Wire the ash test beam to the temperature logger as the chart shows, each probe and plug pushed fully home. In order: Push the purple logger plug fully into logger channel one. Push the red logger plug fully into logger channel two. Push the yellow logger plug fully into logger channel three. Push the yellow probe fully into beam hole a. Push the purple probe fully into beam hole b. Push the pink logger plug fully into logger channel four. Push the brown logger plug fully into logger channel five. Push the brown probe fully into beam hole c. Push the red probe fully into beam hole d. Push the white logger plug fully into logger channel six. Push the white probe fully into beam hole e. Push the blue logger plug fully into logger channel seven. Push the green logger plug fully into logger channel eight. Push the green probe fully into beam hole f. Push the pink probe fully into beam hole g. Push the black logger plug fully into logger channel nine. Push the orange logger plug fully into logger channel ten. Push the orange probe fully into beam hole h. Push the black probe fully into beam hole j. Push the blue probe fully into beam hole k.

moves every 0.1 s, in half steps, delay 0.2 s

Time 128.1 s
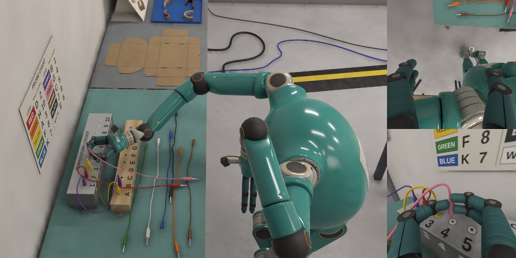C543 R402825567412500453453500588002t500488629i512506631m488509631e509798637 L540773481500600501505499600126t500575645i512426647m488426647e560752419

R498508500
R498508500500500502500
R498508500
R500508500
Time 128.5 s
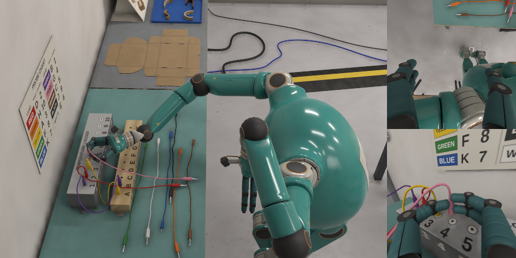C543 R401826567412499453453500588002t500488629i512506631m488509631e509800636 L540773481500600501505499600126t500575645i512426647m488426647e560752419

R500508500
R500510500
R500514500
R500518500
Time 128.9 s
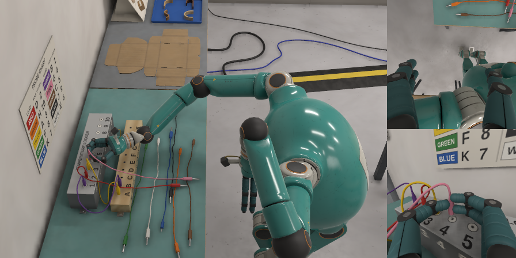C543 R401828567412498453453500588002t500488629i512506631m488509631e509801636 L540773481500600501505499600126t500575645i512426647m488426647e560752419

R500520498
R500524498
R500524498
R502528499
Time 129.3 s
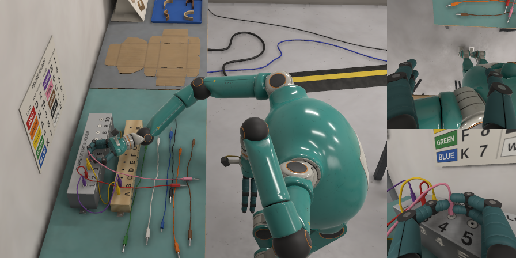C543 R401830567412498453453500588002t500489629i512506631m488509631e509803635 L540773481500600501505499600126t500575645i512426647m488426647e560752419

R502530499
R500532498
R500524498
hold
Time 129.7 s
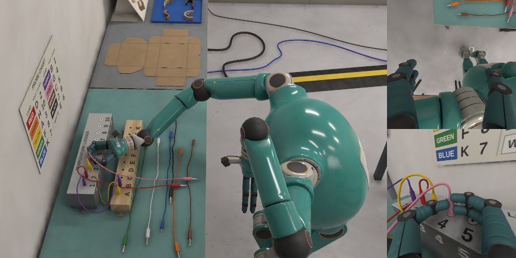C543 R401831567412497453453500588002t500489629i512506631m488509631e509804634 L540773481500600501505499600126t500575645i512426647m488426647e560752419

hold
R500516498t500518487i500485489m500484490
R500510498t500508494i500495494m500494495e498492501
R500504498t500496500i500508499m500506499
R500502498t500491502i500512500m500510500
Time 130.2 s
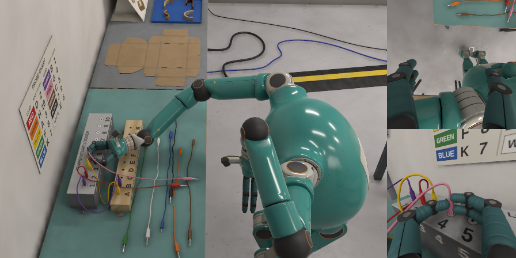C543 R401831567412498453453500588002t500489629i512506631m488509631e509803634 L540773481500600501505499600126t500575645i512426647m488426647e560752419

R500500500t500490502i500513500m500510501
Rt500493501i500509501
Rt500498499i500503500m500503500
R502500500
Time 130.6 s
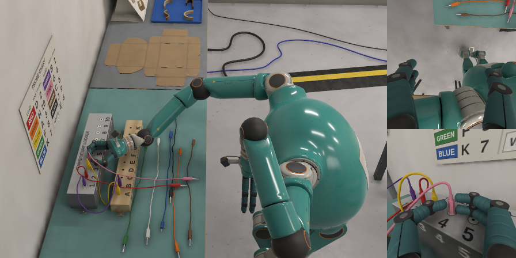C543 R401831567412499453453500588020t500481630i512517630m488517630e509802635 L540773480500600501505499600126t500575645i512426647m488426647e560752419

R511500505
R522498511m500499500
R536490521500498500500
R549480528503494497500
